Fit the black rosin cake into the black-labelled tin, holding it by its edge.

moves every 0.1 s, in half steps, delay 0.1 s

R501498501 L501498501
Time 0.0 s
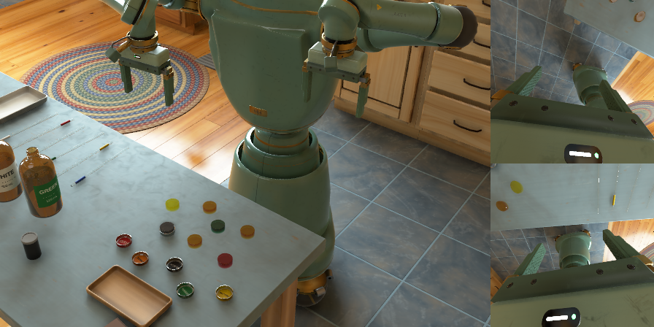C536 R440682566500600501413500550110e404630628 L544666528500600501413500550110e609631553

R500504500 L500504500
R500516500e497512497 L499516499e500514497
R499532499e492526494 L499530499e499524496
R499544499501500499500e489538491 L499544499501500499500e501530499
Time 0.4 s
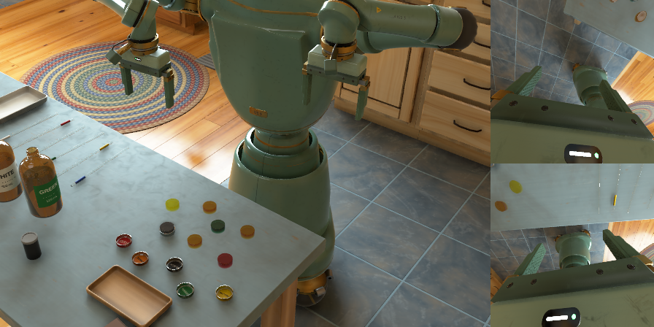C536 R440686566500600501413500550110e403633627 L544670528500600501413500550110e609634553

R499552499e485544490 L499552499e503530500
R499550501e485546490 L500550500e503528503
R500546500e485544490 L499550496501500499500e500532497
R501542501e486542488 L496552493504500499500e493540487
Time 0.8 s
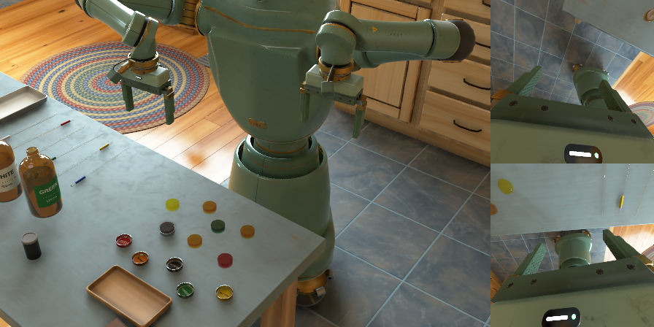C536 R440697565501600501413500550110e400643625 L543681527501600502413500550110e609641552

R500538500e488538490 L493552490506500497500e489542483
R501538501e486542488 L492558488506500497500e487546480
R500542503e486546488 L491564484506500497500e485552475
R500542503e486544488 L491564484507500496500e484552474
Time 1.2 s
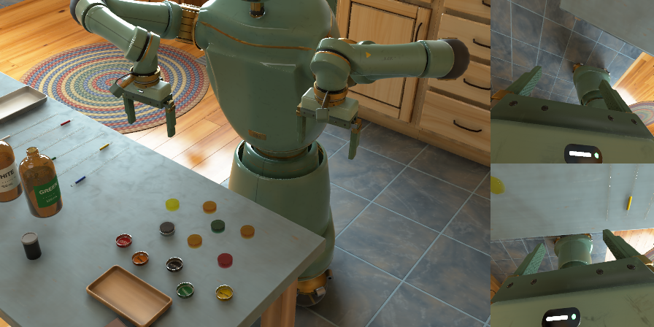C536 R440706565500600501413500550110e396652623 L542694524503600506413499550110e606651548

R501540501e486544488 L492562486506500495500e484552474
R503540503e486544488 L493564487504500496500e485552475
R501534501e488540490 L492558488506500497500e488548478
R501522504e489534491 L495542491e489542483
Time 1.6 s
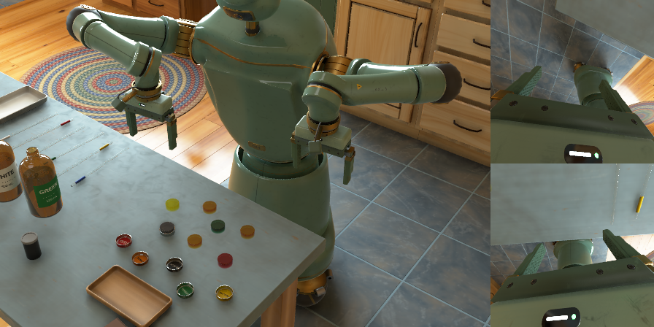C536 R440715565501600501413500550110e393661620 L540708521506599511413500550110e603662543

R501508504499500501500e493518495 L497520497501500499500e493526490
hold
hold
L501500501
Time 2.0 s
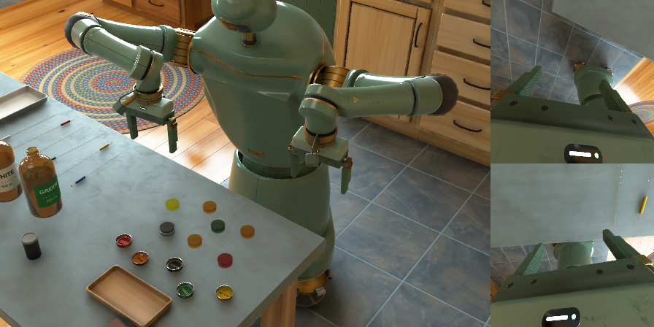C536 R440716566500600500413500550110e393663620 L539710520506599511413500550110e603665542

hold
L500500500500500500492
L492500500499500501500
L479498495497502503492e489506488
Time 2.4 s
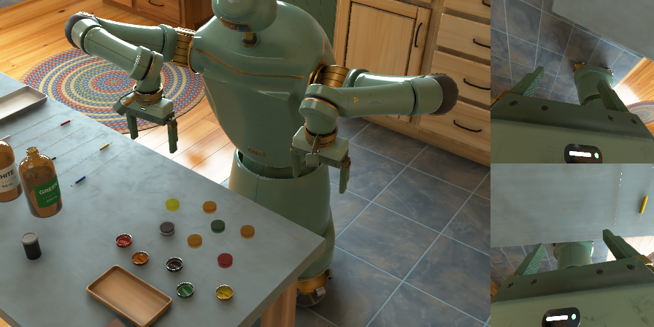C536 R440716566500600500413500550110e393663620 L539710520506599511413500550102e602665541

L457498488493504504500e471508475
L436498483491504505491e456506467
L416498480490502507500e440498465
L400498475490502507492e424490465
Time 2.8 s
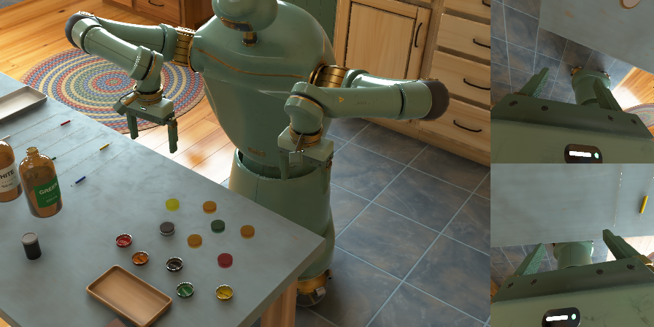C536 R440716566500600501413500550110e393664620 L526710517503600506414500552085e593665535

L391498473488504508500
L388498473487506509492
L388498473485506511500
L389500472485504511492
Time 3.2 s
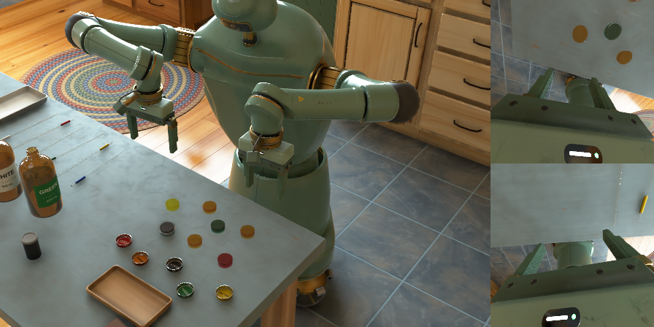C536 R440716566500600501413500550110e393663620 L503710510498600498416499555069e574663529

L389502472487504509500
R501498501 L388502473487504509491
L388506473485504511500
L389508472484504509492
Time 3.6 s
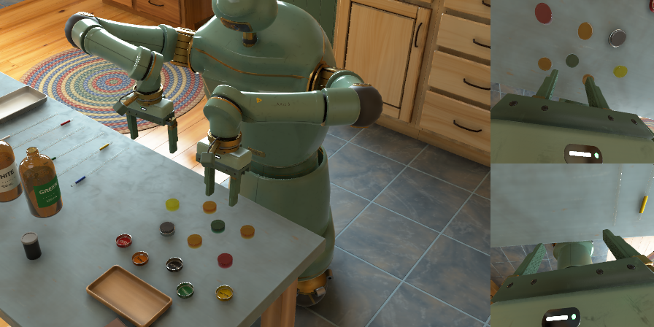C536 R440716566500600501413500550110e393663620 L479711504492599489418499557052e554664527

L396512473487504509500
L405516477488504508500
L424522480490504507500
L443524485490504507500
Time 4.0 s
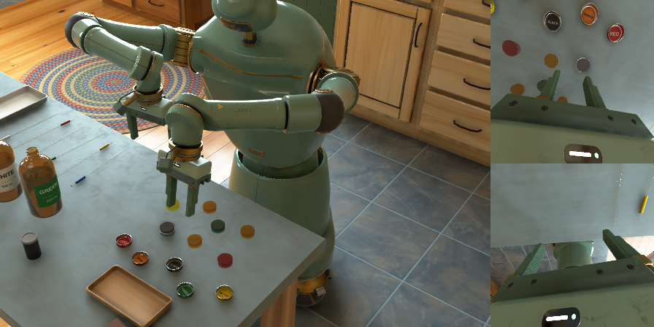C536 R440716566500600501413500550110e393663620 L459715499487598483419500559044e536668528

L466524490
L485520495
L494510497
hold
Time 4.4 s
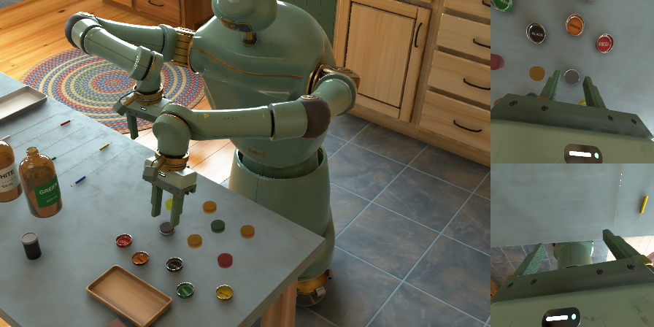C536 R440716566500600501413500550110e393663620 L454720498485597480420500560044e532672528

hold
L501500501
hold
L501502501
L500508503
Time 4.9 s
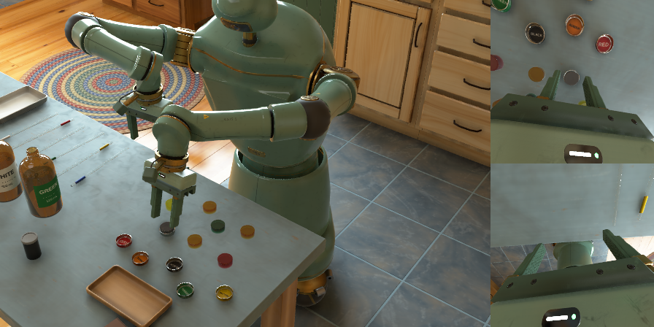C536 R440716566500600501413500550110e393663620 L454720498485597480420500560044e532672528

L501518504
L501524504
L501522501499500501496
L500512500
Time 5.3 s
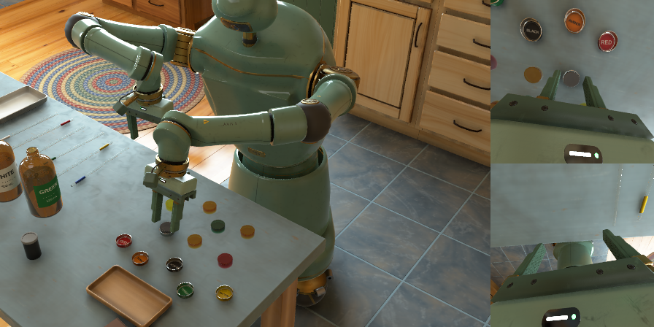C536 R440716566500600501413500550110e393663620 L454725498484597480420500560040e533674527

L501506501500500500500
hold
L501500501500500500489
hold
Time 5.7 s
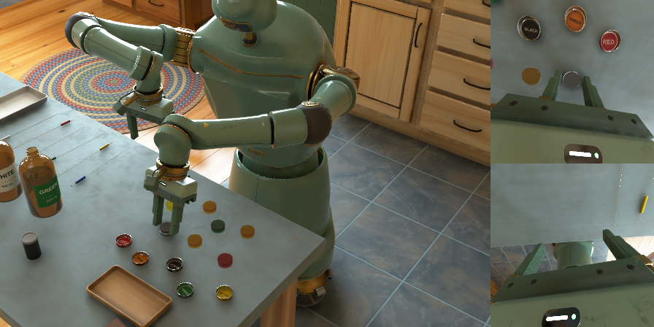C536 R440716566500600501413500550110e393663620 L454726498484597480420500560031e533675527

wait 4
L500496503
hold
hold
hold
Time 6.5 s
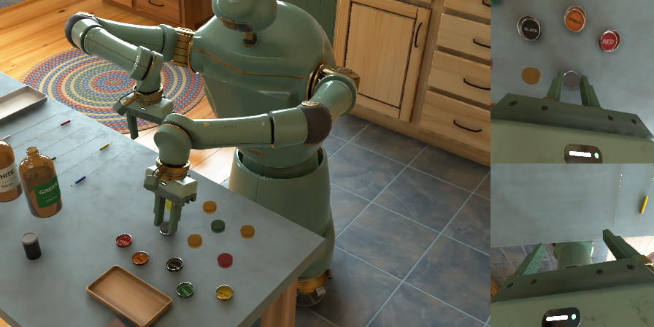C536 R440716566500600501413500550110e393663620 L454726499484597480420500560031e533674527

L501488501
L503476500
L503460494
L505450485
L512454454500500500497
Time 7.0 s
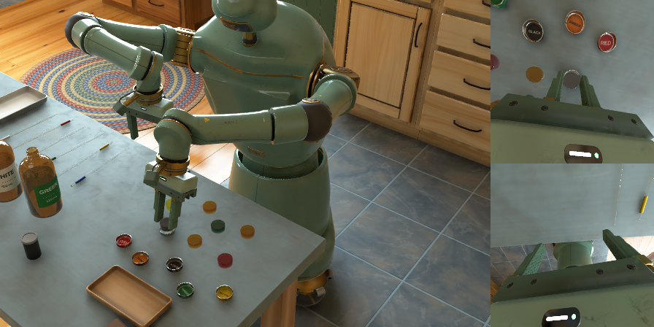C536 R440716566500600501413500550110e393663620 L454720497484597480420500560032e533671528

L520468424
L522490412
L522504415
L517514430
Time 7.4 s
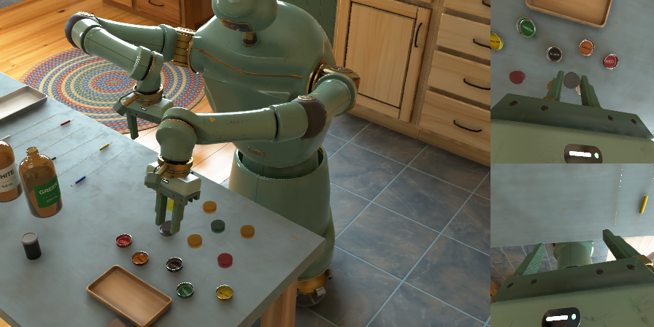C536 R440716566500600501413500550110e393663620 L458715482484597481420499560031e527674529

L512520448497500500500
L507520469
L503518486
L502510496
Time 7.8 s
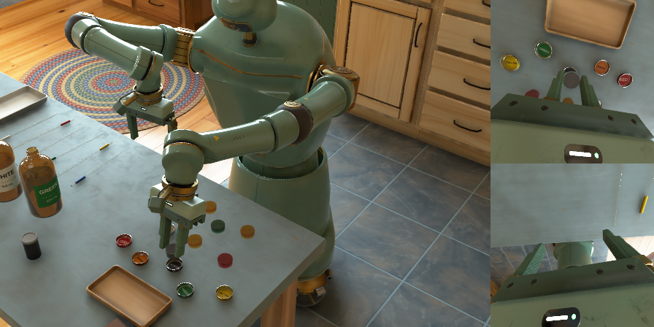C536 R440716566500600501413500550110e393663620 L460720472484597480420499560031e523678530

hold
hold
L501498501
hold
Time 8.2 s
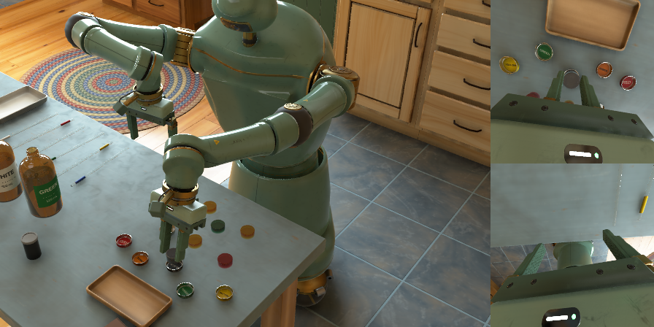C536 R440716566500600501413500550110e393663620 L461721472484597480420500560031e523678530

L501502501
L500506500
L500508500
L499510501
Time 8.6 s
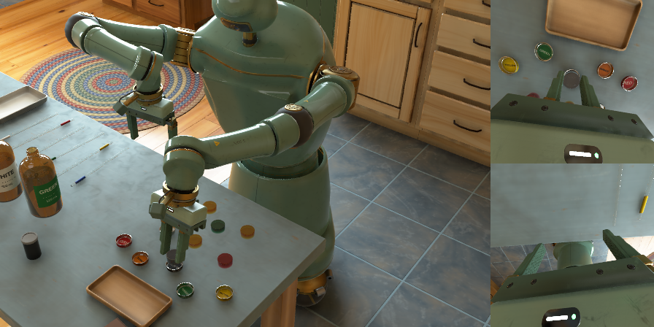C536 R440716566500600501413500550110e393663620 L461722472485597480420500560031e523679530

L501510501
L501508501
L501506501
L499508501
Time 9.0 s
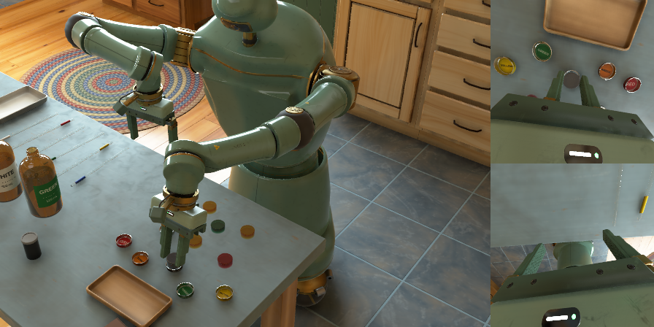C536 R440716566500600501413500550110e393663620 L461724472484597480420500560031e524680529

L500508500
L501508501
L501508501
hold
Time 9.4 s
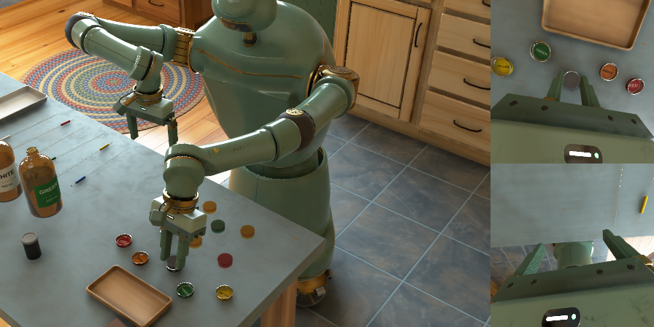C536 R440716566500600501413500550110e393663620 L461726472485597480420500560031e525681529

hold
L501500501500500500515
L501498501
hold
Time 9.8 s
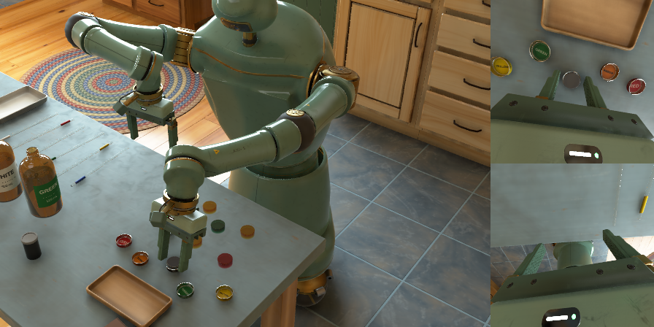C536 R440716566500600501413500550110e393663620 L461727472485597480420500560046e525681529

L500492503
L500482503
L501468504
L509444513e514464503
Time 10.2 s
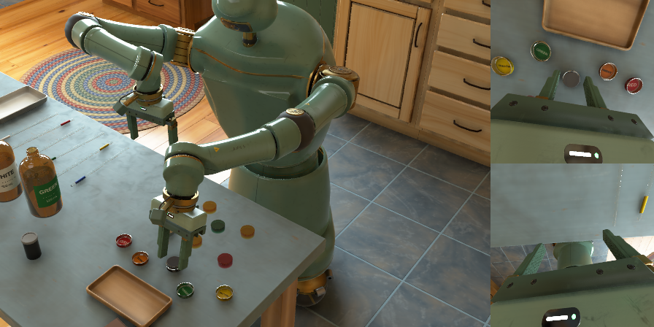C536 R440716566500600501413500550110e393663620 L461723472485597480420500560046e524679529

L518426522
L530422535
L532430544
L530450538
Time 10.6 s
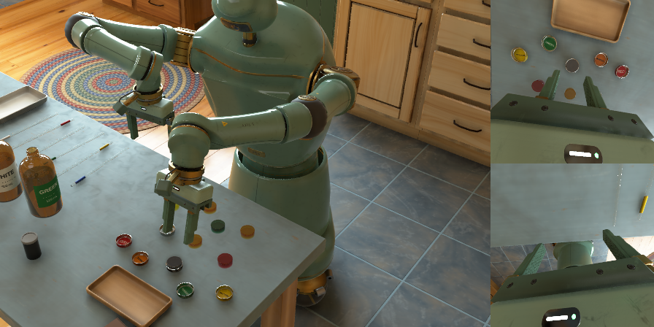C536 R440716566500600501413500550110e393663620 L465708478484597479420500560046e534670528

L520470528
L511488515
hold
hold
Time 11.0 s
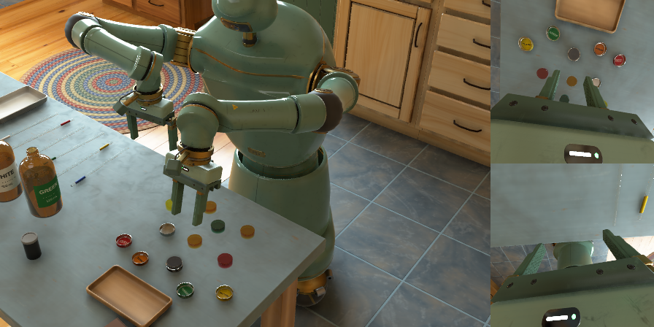C536 R440716566500600501413500550110e393663620 L468704482484597479420500560046e538667528

hold
hold
hold
hold
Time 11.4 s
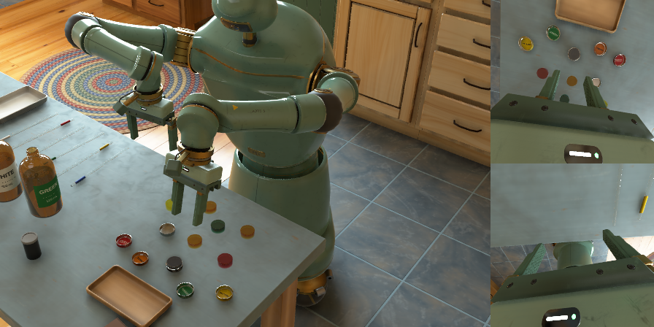C536 R440716566500600501413500550110e393663620 L468704482484597480420500560046e538667528

hold
hold
hold
hold
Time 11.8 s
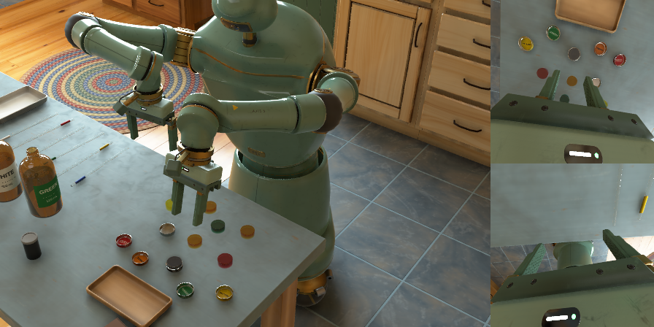C536 R440716566500600501413500550110e393663620 L468704482484597480420500560046e538667528

done
